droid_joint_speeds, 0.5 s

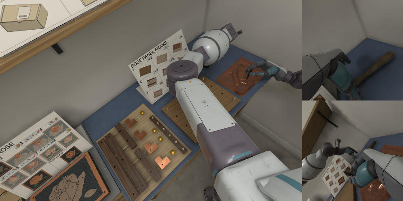R joints 16 35 0 100 122 -44 4, 625 -245 912, 6 100 0, 100 -6 -1, 4, tips 21 45 153, 30 70 155, 5 70 154. L joints 97 5 -92 62 39 -69 81, 909 -129 879, 4 -2 -100, -98 -22 -4, 85, tips 22 13 152, 22 -129 153, 9 -55 95. Torso joints 491. Base. Camera 186 352 1607, 54 1 -84, -24 -96 -16

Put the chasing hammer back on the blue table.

[0.45, -0.01, -0.32, -0.15, -0.23, -0.31, -0.42, 1.00, 0.000, 0.000, 0.000, 0.000, 0.000, 0.000, 0.000, 0.000, 0.000, 0.10, 0.33, 0.05, 0.51, 0.06, -0.13, -0.06, 0.47, -0.001, -0.035, 0.002, -0.001, 0.026, 0.003, 0.000, 0.000, 0.000, 0.000, 0.000, 0.000, 0.000]
